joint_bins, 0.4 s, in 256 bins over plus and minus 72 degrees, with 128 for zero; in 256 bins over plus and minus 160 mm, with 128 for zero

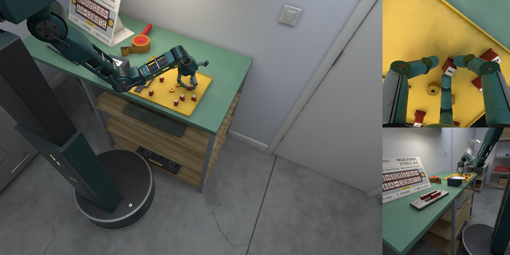R joints 44 24 89 24 -79 132, 457 -325 933, 1 -14 -99, -100 -5 0, 29, tips 0 -22 152, 20 11 153, -20 12 153. Torso joints 756. Base. Camera -354 -683 1836, 52 21 -82, 44 -90 5

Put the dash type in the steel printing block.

128 128 128 128 128 128 27 128 136 128 124 126 128 132 126 128 128 128 128 128
